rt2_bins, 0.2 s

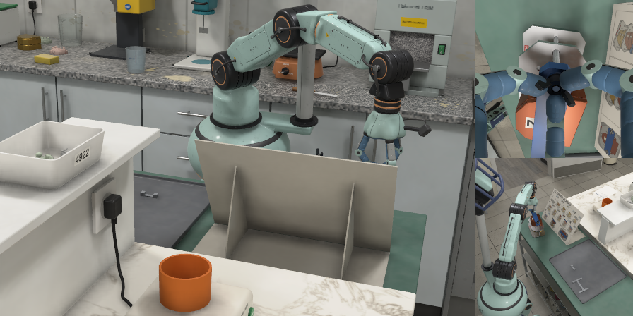R 420 502 155, -1 1 -100, 82 -57 -1, 13, tips 0 -15 131, 17 5 132, -7 6 129. Base. Camera 1974 621 741, -90 -27 -35, -30 95 3

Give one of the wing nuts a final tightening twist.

0 128 128 128 127 129 48 255 128 128 128 128 128 128 128 128 128 128 128 128
